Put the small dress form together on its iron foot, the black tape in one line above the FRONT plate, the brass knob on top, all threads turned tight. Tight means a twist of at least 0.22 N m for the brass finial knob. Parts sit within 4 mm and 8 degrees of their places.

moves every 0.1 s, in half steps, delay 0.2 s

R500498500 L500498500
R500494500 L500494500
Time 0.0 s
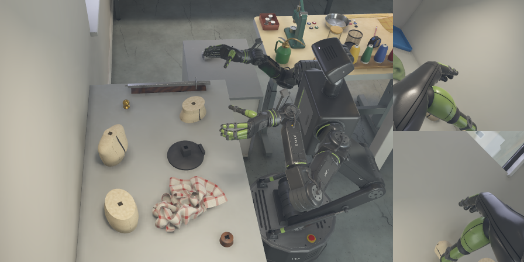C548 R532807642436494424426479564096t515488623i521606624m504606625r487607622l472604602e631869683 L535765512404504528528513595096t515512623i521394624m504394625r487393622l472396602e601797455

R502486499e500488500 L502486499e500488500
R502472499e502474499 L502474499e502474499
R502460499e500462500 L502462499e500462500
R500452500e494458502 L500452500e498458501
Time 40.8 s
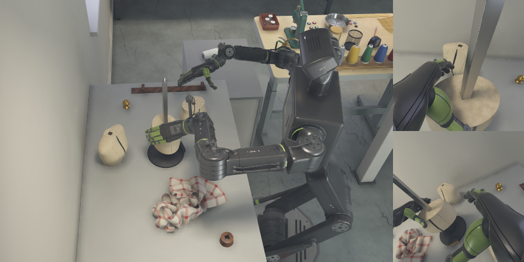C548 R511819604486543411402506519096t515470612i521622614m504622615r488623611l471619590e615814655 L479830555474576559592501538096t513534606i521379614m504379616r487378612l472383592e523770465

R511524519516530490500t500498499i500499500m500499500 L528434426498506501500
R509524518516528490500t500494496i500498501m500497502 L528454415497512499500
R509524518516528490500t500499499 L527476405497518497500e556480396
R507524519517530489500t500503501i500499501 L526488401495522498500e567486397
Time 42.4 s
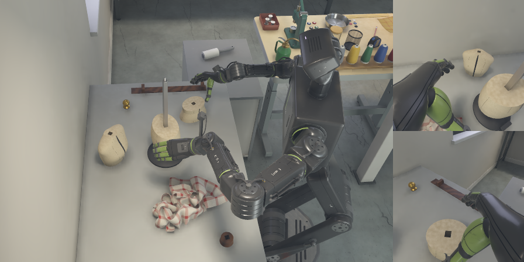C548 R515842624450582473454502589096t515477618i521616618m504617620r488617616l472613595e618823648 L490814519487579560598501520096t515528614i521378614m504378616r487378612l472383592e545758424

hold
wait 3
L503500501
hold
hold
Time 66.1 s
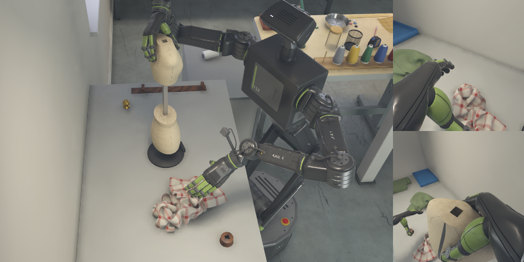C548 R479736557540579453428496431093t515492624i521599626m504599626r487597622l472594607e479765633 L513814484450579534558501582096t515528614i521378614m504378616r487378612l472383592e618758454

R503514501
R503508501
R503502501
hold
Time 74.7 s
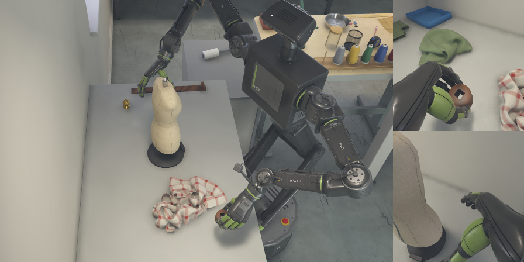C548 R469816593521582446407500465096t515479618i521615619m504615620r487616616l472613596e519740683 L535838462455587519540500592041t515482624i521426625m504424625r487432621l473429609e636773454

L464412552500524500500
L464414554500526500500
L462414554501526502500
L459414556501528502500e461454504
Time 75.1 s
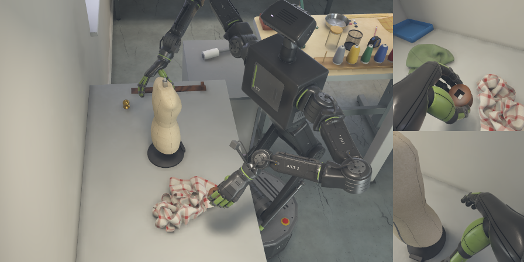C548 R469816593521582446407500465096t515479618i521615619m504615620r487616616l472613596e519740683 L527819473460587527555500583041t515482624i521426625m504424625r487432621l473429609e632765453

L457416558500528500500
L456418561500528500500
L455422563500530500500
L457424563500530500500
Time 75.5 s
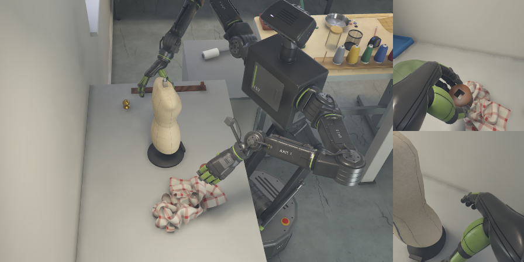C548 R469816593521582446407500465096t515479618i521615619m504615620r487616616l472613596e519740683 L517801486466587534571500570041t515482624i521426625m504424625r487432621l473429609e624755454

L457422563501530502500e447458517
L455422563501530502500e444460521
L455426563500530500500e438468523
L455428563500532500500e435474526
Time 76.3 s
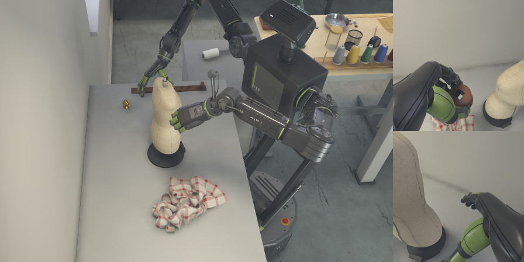C548 R469816593521582446407500465096t515479618i521615619m504615620r487616616l472613596e519740683 L496769515486588546596500529041t515482624i521426625m504424625r487432621l473429609e597740463

L445450576500536500500
L447458575500536500500e412498568
L456468565501530502500
L465476551501524502500
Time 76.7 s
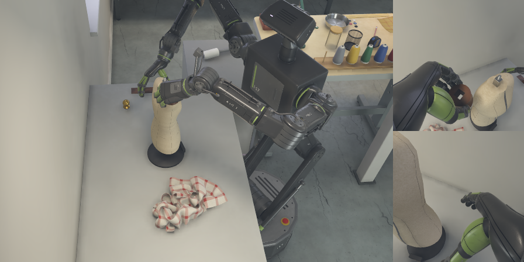C548 R469816593521582446407500465096t515479618i521615619m504615620r487616616l472613596e519740683 L484758532500588548600500502041t515482624i521426625m504424625r487432621l473429609e578739474

L484486525501512502500
hold
L505496496501500502500
L506498498
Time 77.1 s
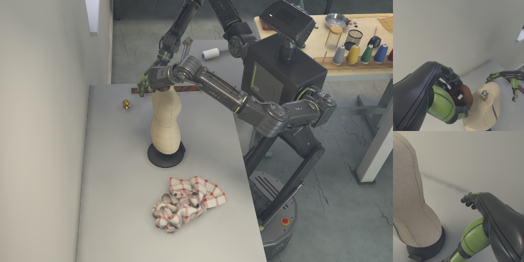C548 R469816593521582446407500464096t515479618i521615619m504615620r487616616l472613596e519740683 L478754542506587548599500487041t515482624i521426625m504424625r487432621l473429609e565739485

L504498505
L503498525498500501500t500486498
L505498547497500503500
L509496559495500504500
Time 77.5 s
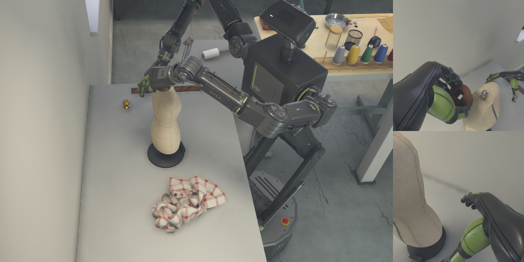C548 R469816593521582446407500464096t515479618i521615619m504615620r487616616l472613596e519740683 L478754542506587548599500487041t515482624i521426625m504424625r487432621l473429609e565739485

L509496559495500504500
L506498547t500490499i500506499m500505499e494482524
L507502530e495488517
L506508515
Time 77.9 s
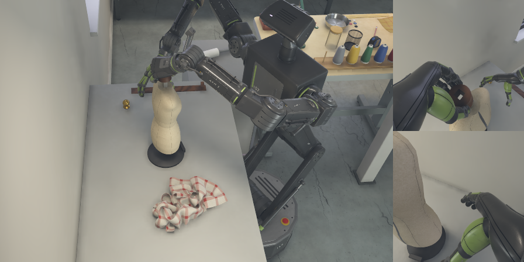C548 R469816593521582446407500465096t515479618i521615619m504615620r487616616l472613596e519740683 L479754555504589545599502487042t515482624i521427625m504424625r487432621l473429609e564736489

L505514507500500500500t500489498
L504516500
L504514499
L504514499
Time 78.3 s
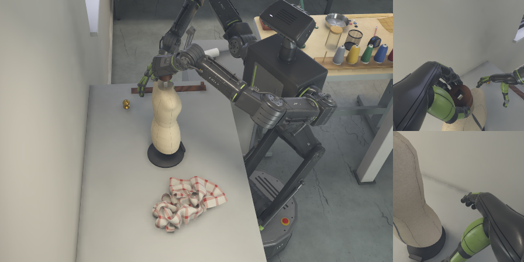C548 R469816593521582446407500464096t515479618i521615619m504615620r487616616l472613596e519740683 L479756558504589545599502487042t515482625i521427625m504424625r487432621l473429609e563735491

L504514500
hold
Lt501488498i499507499
Lt501486498
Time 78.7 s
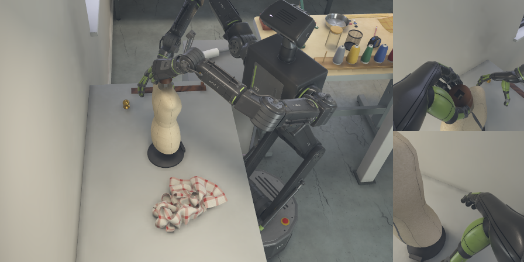C548 R469816593521582446407500464096t515479618i521615619m504615620r487616616l472613596e519740683 L479760558504589545599502487042t515482624i521427625m504424625r487432621l473429609e563737490

Lt501488498
L504498499t501489499i500506499
hold
hold
L504498499
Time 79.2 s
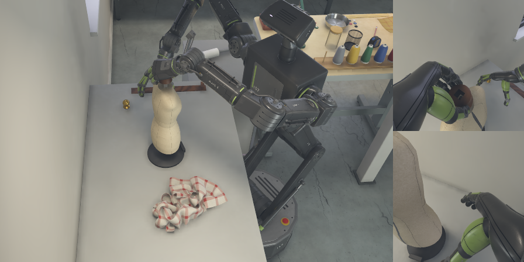C548 R469816593521582446407500464096t515479618i521615619m504615620r487616616l472613596e519740683 L479760558504589545599502487042t515482624i521426625m504424625r487432621l473429609e563737490

hold
hold
L504502499499498498500
L504508499499498496500
L504514500
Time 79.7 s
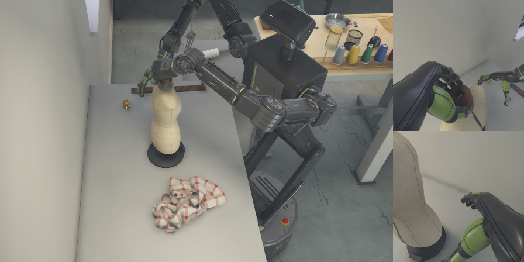C548 R469816593521582446407500464096t515479618i521615619m504615620r487616616l472613596e519740683 L479760558504589545599502487042t515482625i521426625m504424625r487432621l473429609e563737490

L504520500
L504520499
L503518497
L504518499
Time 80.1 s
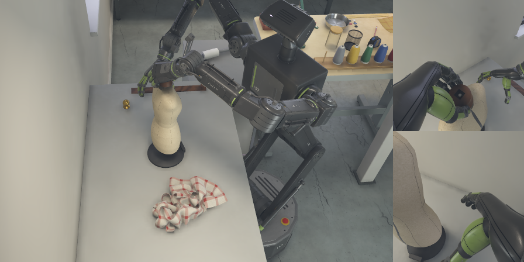C548 R469816593521582446407500464096t515479618i521615619m504615620r487616616l472613596e519740683 L479764558505589545599501488042t515482625i521426625m504424625r487432621l473429609e563738489

L504518499t500492499i499505499m501503499
Lt500497500i500502500m500501500
Lt500501500i500499500m500499500r500499500l500499500
Lt500503500i500497500m500497500r500496500l500496500
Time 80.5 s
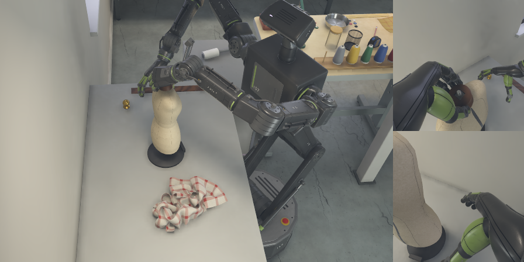C548 R469816593521582446407500464096t515479618i521615619m504615620r487616616l472613596e519740683 L479768558505589545599501488042t515482625i521426625m504424625r487432621l473429609e563740488

Lt500505500i500495500m500495500r500494500l500494500
Lt500509500i500490500m500491500r500486500l501488500
Lt500506500i500492500m500495500r500488500
L504496500i500496500r500491500l500494500
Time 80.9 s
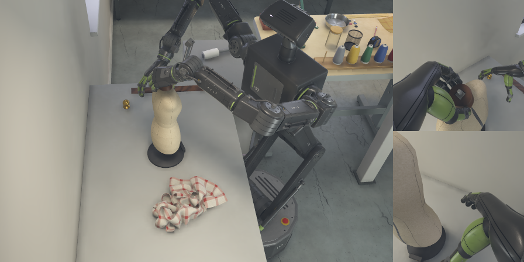C548 R469816593521582446407500464096t515479618i521615619m504615620r487616616l472613596e519740683 L479768558505589545599500488050t515486625i521422626m504420625r487427621l473424609e563740488

Lt500500499l499496500
hold
Rt500501501i500499501
Rt500503502i501497502m501498501r500484503l500495503
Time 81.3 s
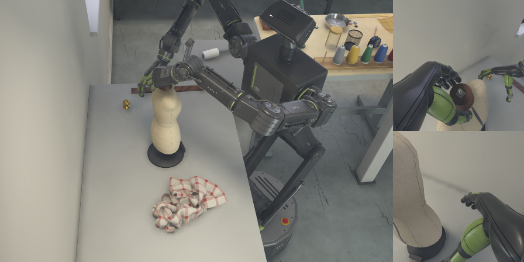C548 R469816593521582446407500464096t515479618i521615619m504615620r487616616l472613596e519740683 L479768558505589545599500488060t515491624i521416626m504416626r487416621l472415609e563740488

Rt500507504i502494504m501495503r501447495l501470511
Rt500508504i502492504m502492504r502429468l506436497
Rt500508504i502494503m502493504r502444450l507433468
Rt500504502r501476457l505458455
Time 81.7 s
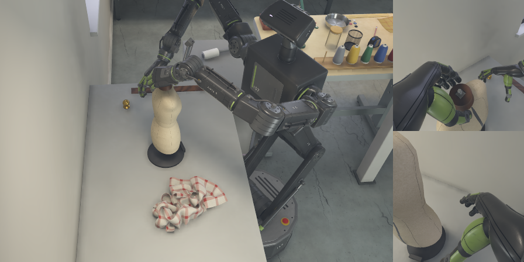C548 R469816593521582446407500464096t515483620i522611622m505612622r488580618l473595605e519740683 L479768558505589545599500488060t515491624i521416626m504416626r487416621l472414609e563740488

Rt500501501r501496478l502488466
Rm500499500l500500489
Rt500503501i500496501m500496500r501500497l500501495 L504496499
R494506507503496503500t500513501i500488501m500488500 L504480492
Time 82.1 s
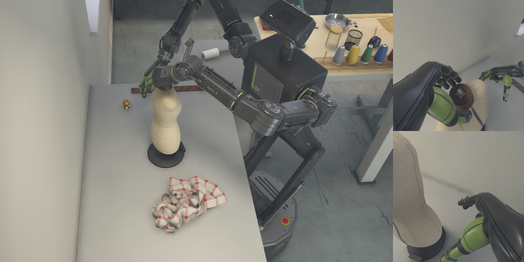C548 R469816593521582446407500465096t515488623i524606624m507607625r490540568l479539563e519740683 L479768558505589545599501488060t515491624i521416626m504416626r487416621l472414609e563740488

R481516518507488508500t500513501i500487501m500488500e494536513 L502458482
R467526527510480511500t500512500i500488500m500488500e491568522 L509444467500498500500
R459534532512474515500t500510500i500489500m500488500 L523440453500494500500
R457538535514470516500t500503500i500495500m500493500 L546470445502490499500e547480459
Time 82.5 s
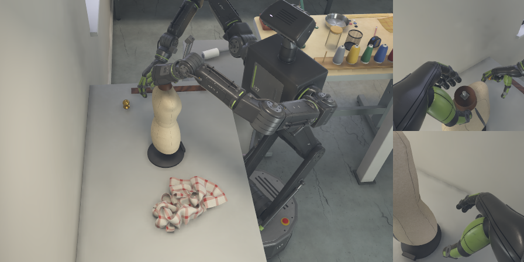C548 R466819596521584450409498459080t515500624i524594625m507595625r490540566l478539559e518743684 L479762555505589545599500488060t515491624i521416626m504416626r487416621l472414609e563739488

R457538535514470516500t500508500i500497500m500497500r500500499 L568508441503486501500
R457538533514470516500t500502500i500498500m500498500r499500500 L577530438503484501500
R456538536515470518500t500504500i500496500m500496500r500500501 L578534439503484501500
R454540538515472518500t500505500i500497500r500501500 L570540440502482499500e578510446
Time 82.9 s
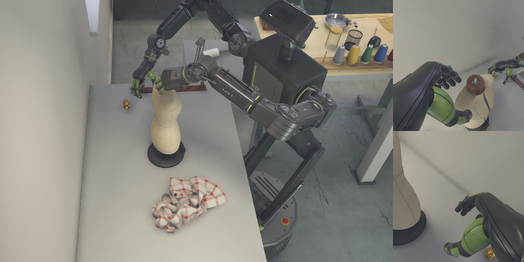C548 R456828604521591463420494440064t515508624i524586625m506587625r490540566l478539559e515759687 L489759543500589546600501497060t515491624i521416626m504416626r487416621l472414609e574736479

R454540538514472516500t501515499i499493500m500492499r500501498l501500498 L561544439502480499500e576512453
R454540538514472516500t500502500i500499500m500499500r500500499l501500500 L551550435504478500500e572520459
R454538538514472516500t500497500r500499501 L540556430504476500500e567528463
R456538537514472516500 L528560426504476500500e557530470
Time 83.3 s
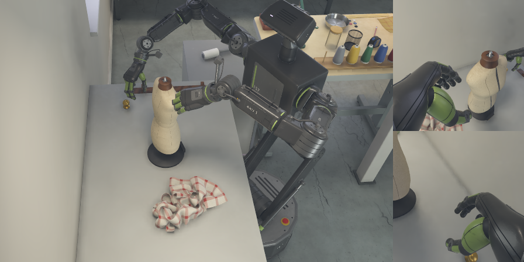C548 R445838613517596478436493423049t516517624i523581626m506580625r490541565l479540558e510768685 L503769529493588547599502512060t515491624i521416626m504416626r487416621l472414609e592738466

R456538537513472519500r500500501 L518560427504474500500
R456540537514472516500t500499500 L507552438503476501500
R456540537514472516500 L501540451502482499500
R462534531512476515500 L500524472502490499500
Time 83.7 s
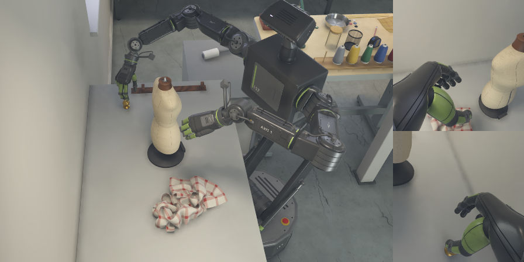C548 R434847622509599490455495411056t515511624i524582625m506582625r490540566l479539559e505778680 L508782513483586548595502531060t515491624i521416626m504416626r487416621l472414609e606745459

R471526526510480511500 L500508489500496500500
R486514514507488506500
R498502505
hold
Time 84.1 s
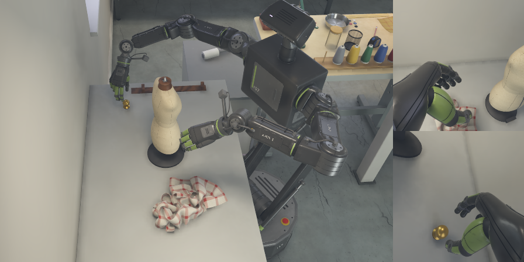C548 R426854629501600499472500404056t515511624i524582625m506582625r490540566l479539559e499786673 L507786508480585548593501537060t515491624i521416626m504416626r487416621l472414609e608748457

hold
R506516500t500502500i500498500m500497500
R511538500t500505500m500498500r500500499
R513546500i500495500m500496500r500500499
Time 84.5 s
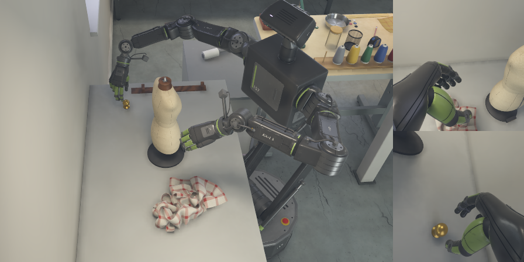C548 R426855629500600500472500404056t515511624i524582625m506582625r490540566l479539559e499787672 L507786508480586548593501537060t515491624i521416626m504416626r487416621l472414609e608748457

R509544501t500505500i500495500m500495500r500501500
R506538500t500501500i500499500m500499500r500500501 L504498500
R504526499t500506499i500498499m500497499r500500499l500500499
R503514501t500504500i500495500m500495500r500499500l500499500
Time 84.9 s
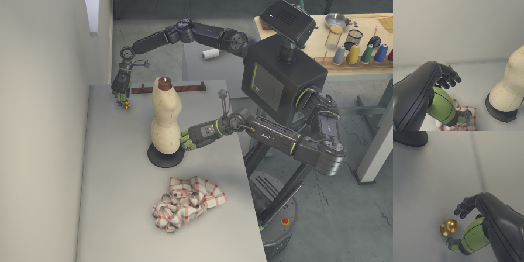C548 R428865629501600500472500404046t515517624i524577625m506577625r490540566l479539559e499791671 L507786508480586548593501537060t515491624i521416626m504416626r487416621l472414609e608748457

R502504499t500501500i500497500m500497500r499500500
Rt500506500i500496500m500497500r500500499l500500499
R504498499t500503500i500496500m500496500r500501500l500500501
Rt500504500i500495500m500495500
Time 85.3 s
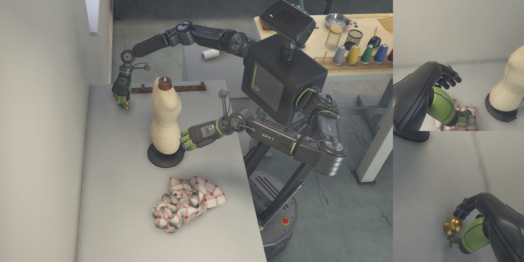C548 R428869629501600500472500404039t515520624i524574625m506574625r490540566l479539559e499793670 L507786508480586548593501537060t515491624i521416626m504416626r487416621l472414609e608748457

Rt500503500i500496500r500500501l500500501
Rt500503500i500496500m500496500
Rt500501500i500499500m500499500
Rt500508498i499496499m500496499r500500498l500500498
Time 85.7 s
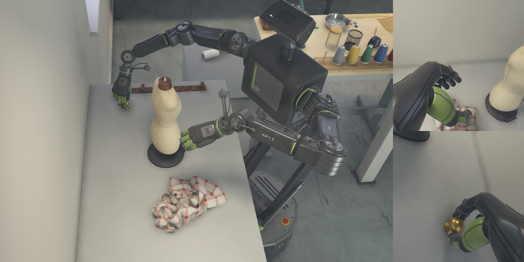C548 R428869629501600500472500404030t515525624i524569625m506569625r490540566l479539560e499793670 L507786508480586548593501537060t515491624i521416626m504416626r487416621l472414609e608748457

Rt501514496i499493498m500494497r500500497l501500497
R503494501t501516496i499492498m500493497
R502472499i499491498m499492498r500500497l501501497
R504446499r500500497
R506426498l501501498
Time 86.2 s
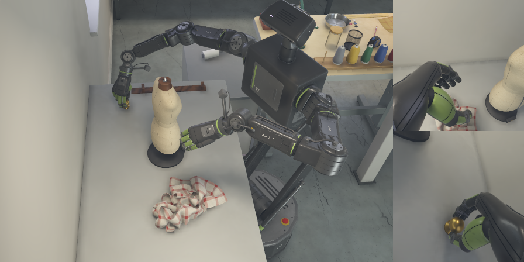C548 R428869629501600500472500404025t515527624i524567625m506567624r490540564l479539557e499793670 L507786508480586548593501537060t515491624i521416626m504416626r487416621l472414609e608748457

R507414495m500494498r500500497l500500498
R509402490500498500500t501513497i499493498m501495498l500500498
R510392488500496500500t501512497m501496498r500501497l500500498
R512388485500494500500t501510498i499494499l500501498
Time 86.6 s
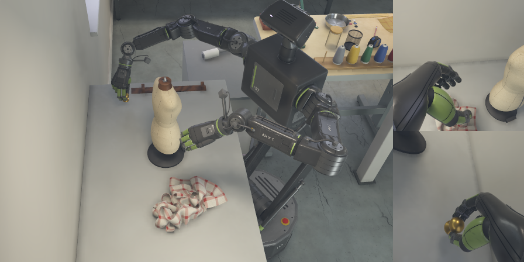C548 R428855629500600500472500404024t515527624i524567625m505565625r490540561l479540555e500786674 L507786509480586548593501537060t515491624i521416626m504416626r487416621l472414609e608748457

R513390483500494500500m500496499r500501498
R516392479500494500500t501509498i499495499
R519390476500494500500m500497499r499501499l500501499
R524394472500492500500t501508498e489484493
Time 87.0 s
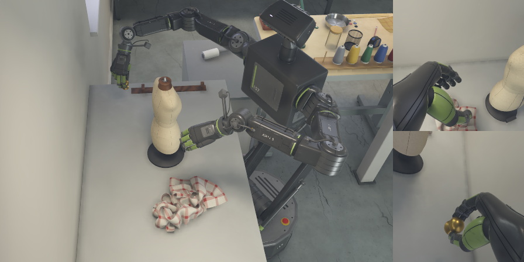C548 R430832626500600500476500403025t515527624i524567625m506566625r490541558l479541552e502779677 L507786508480586548593501537060t515491624i521416626m504416626r487416621l472414609e608748457

R526396465500490500500t501507499i500496499
R528398460500488500500t501506499m500498499r500501499
R532404454499488498500
R535406449499486498500
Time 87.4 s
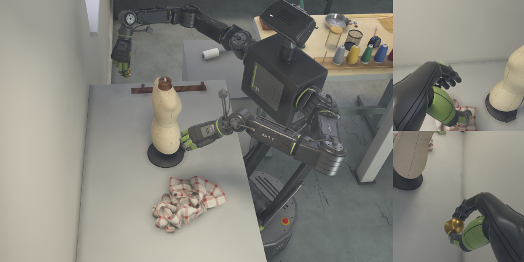C548 R434808620500600500481500402025t515527624i524567625m506566625r490542557l478542551e501775676 L507786509480586548593501537060t515491624i521416626m504416626r487416621l472414609e608748457

R538410446500484500500t501506498i499497499r500501500
R540414441500484500500t501505499r500500501l500500501
R543418437500484500500
R545424432500482500500t501508498i499495499m500497499
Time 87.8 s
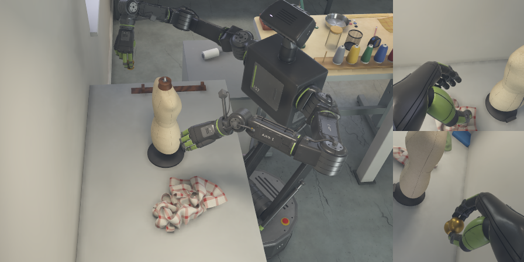C548 R440788608500600500492500400025t515527624i524567625m506566625r490542556l478542551e494775669 L507786508480586548593501537060t515491624i521416626m504416626r487416621l472414609e608748457

R548428429500480500500t501511498i499494499m500496499l501500500
R550436426500480500500t501512497r500501499e470472434
R550440422500478500500i499493498m500495498l500500499e473468433
R554446416500476500500t501510498m500495499e480460439
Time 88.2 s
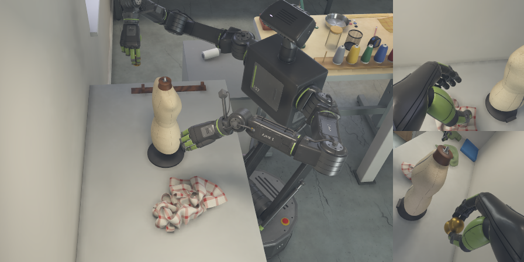C548 R449772594500600500505500400025t515527624i524567625m506566625r490542557l478542552e486772656 L507786508480586548593501537060t515491624i521416626m504416626r487416621l472414609e608748457

R556454415500478500500t501508498i499494498m500496499e484466438
R557456417499478498500e485468431
R556462415499476498500t501508498i499495499m500497499e490462433
R548468427500480500500t501507498i499496499e496466444
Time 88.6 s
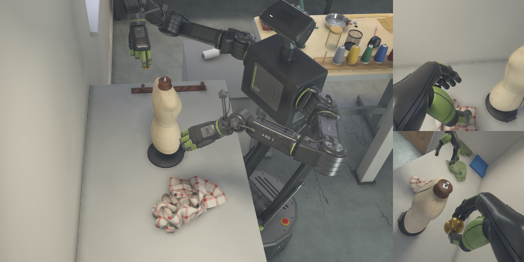C548 R460760576500600500522500402025t515527624i524567625m506566625r490543556l478542551e481764642 L507786508480586548593501537060t515491624i521416626m504416626r487416621l472414609e608748457

R537476444500486500500e497476452
R521486471498492501500
Rt501509498i499494499
Rt501511498m500496499
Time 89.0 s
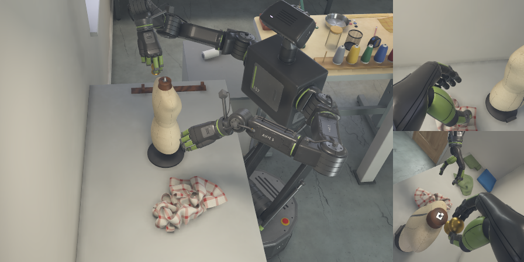C548 R470754559501600501536501407025t515527624i524567625m506566625r490543556l478542551e480757629 L507786508480586548593501537060t515491624i521416626m504416626r487416621l472414609e608748457

R501498504t501512498i499493499
hold
Rt501509498i499494499
Rt501505499i499496499m500497499
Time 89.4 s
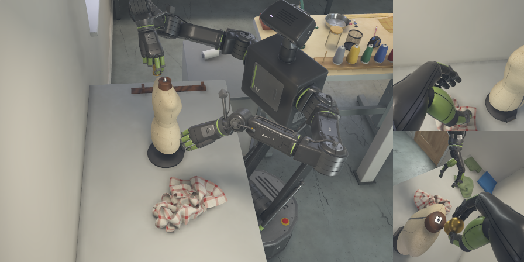C548 R471753559500600500537500407025t515527624i524567626m506566625r490543556l478542551e480756628 L507786508480586548593501537060t515491624i521416626m504416626r487416621l472414609e608747457

Rt501503499i499497499m500498499r500499501l501500501e504484511
R504496500t501503499m500499499r500499502l501499502e508472521
Rt500502499i500498499r500499503l501499503e509470520
Rt500503499r500499503l501499503e508476516
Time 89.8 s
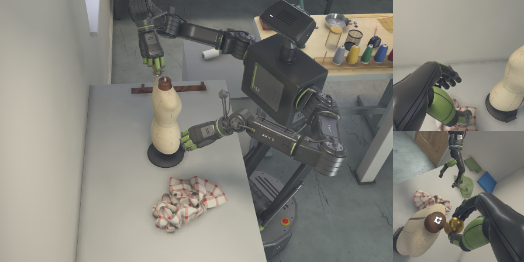C548 R471754558500600500537500407025t516526624i524567626m506566625r490543556l478542551e480755630 L507786508480585548593501537060t515491624i521416626m504416626r487416621l472414609e608747457

Rt501507499i500496499m500498500e510474516
Rt501512498i499494499m500496499r500500499l500500499
Rt501515496i499493498m500495498
Rt501512497r500501497
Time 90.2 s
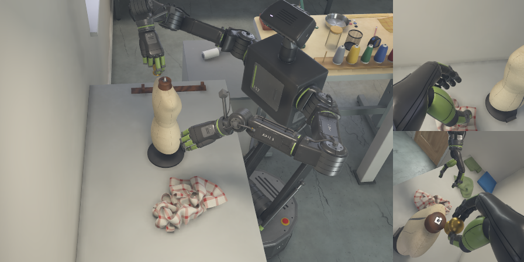C548 R471753558500600500537500407026t516526624i524567625m506566625r490541560l479540555e482749634 L507786508480586548593501537060t515491624i521416626m504416626r487416621l472414609e608747457

Rt501509498i499494499m500495499l500501498
Rt501508498m500496499r499501498
R504498500t501507499
R523502498t501506499i499495499m500497499
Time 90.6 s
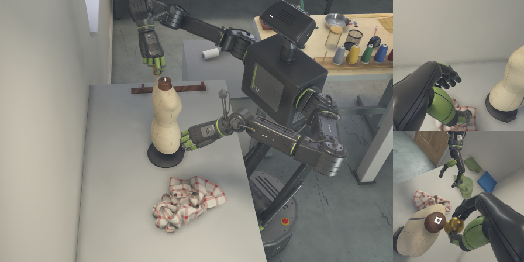C548 R471753558500600500537500407024t516527624i524567625m507566625r490542557l478541553e483749635 L507786508480586548593501537060t515491624i521416626m504416626r487416621l472414609e608748457

R544506497t500504499i499496499m500498499r500500501
R542512497t500504499i499497499m500499500r500499502l501499502
R525516499t500503499i499498499r500499503l501499503
R513518500m499500500r500499503l501499503
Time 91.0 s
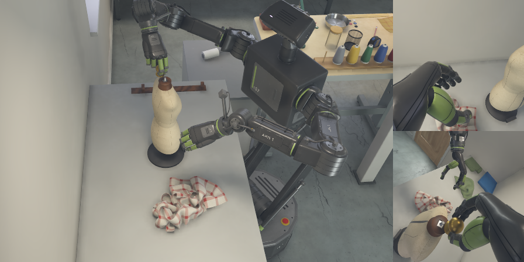C548 R475754558500600500537500407025t516526624i524566626m507566625r490543557l478542551e483750636 L507786508480586548593501537060t515491624i521416626m504416626r487416621l472414609e608748457

R504516500m500499500r500499503l500499503
R502514499t501506499i500496499m500498499
R502512499t501510498i500495499m500496499r500500499l500500499
R503508501i499494499r500501497
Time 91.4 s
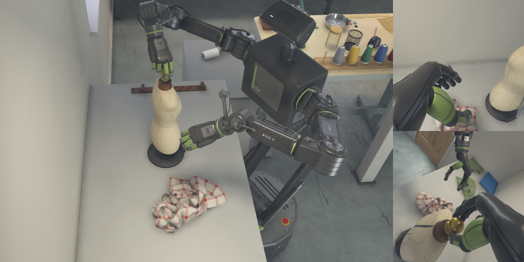C548 R478759558500600500537500407026t515526624i523567625m506566625r490541560l479540555e482752638 L507786508480586548593501537060t515491624i521416626m504416626r487416621l472414609e608748457

Ri499495499l501501498
Rt501507499m500498499r500501497l501501498
Rt500505499i500497499
R502500499500504500500r500500499
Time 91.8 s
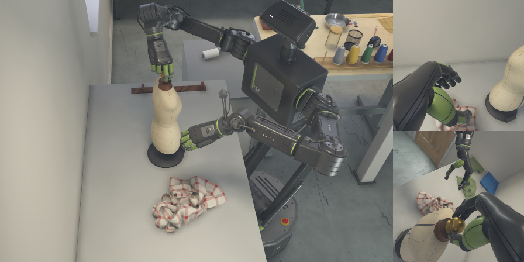C548 R478760558500600500537500407023t516527624i524566625m506565625r490542558l479541553e482753639 L507786508480586548593501537060t515491624i521416626m504416626r487416621l472414609e608748457

R503498501500536500500t501510498i499495499m500497499r500500501e508488523
R504496500502576499500t501515496i499492498m500494498r500501500
R505492502500596500500r500501499l500500499
R505492502500600500500i499492498l500501499
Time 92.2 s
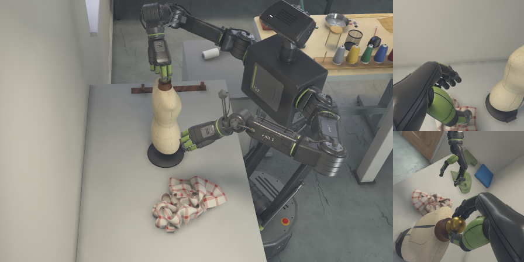C548 R478761557500600501518501402022t515528624i524565625m506565625r490542558l479541552e483752641 L507786508480585548593501537060t515491624i521416626m504416626r487416621l472414609e608748457

R506490500500602500500t503512497i499493498
R506490498500602500500t503510498i499494499r500500499e512452485
R505490496500602500500t503509498m500496499
R504490499500602500500t502508498i499495499
